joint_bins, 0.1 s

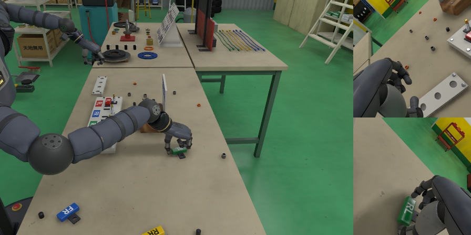R joints 66 36 -73 78 45 -55 41, 690 -192 17, 6 1 -100, 99 12 6, 41, tips 15 9 125, 15 85 126, 6 44 74, -10 40 66, -21 39 60. L joints 67 107 -76 126 86 -39 7, 401 420 123, 5 -2 -100, -96 26 -6, 14, tips 18 -26 106, 18 -67 108, 6 -44 74, -10 -40 66, -21 -39 59. Torso joints 653. Base. Camera 475 -925 621, 22 82 -52, 97 -24 3

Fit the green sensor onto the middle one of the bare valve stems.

128 128 128 128 128 128 128 94 128 128 128 128 127 128 128 128 128 128 128 128 128 128 128 128 128 128 128 128 128 128 38 128 128 128 128 128 128 128 128 128 128 128 128 128 128 128 128 128 128 128
